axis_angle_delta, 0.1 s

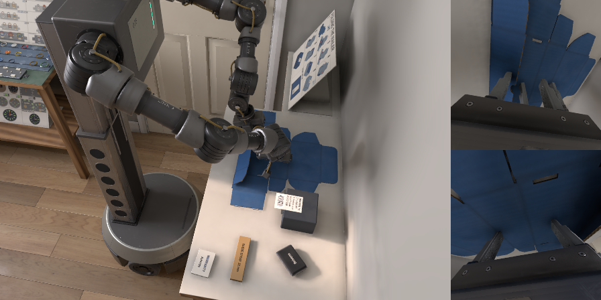R 577 -29 18, 1 51 -86, -100 2 0, 100. L 503 20 65, 36 0 -93, 93 -1 36, 58. Base. Camera 543 -980 1156, -11 64 -76, 99 16 0

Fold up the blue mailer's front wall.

right position: -0.2 -0.1 -0.9; rotation: -0.96 0.12 0.25 0.6; gripper: 10.0
left position: 0.2 0.0 -0.1; rotation: -0.06 -0.98 0.19 0.7; gripper: 5.8
base: 0.0 0.0 0.0
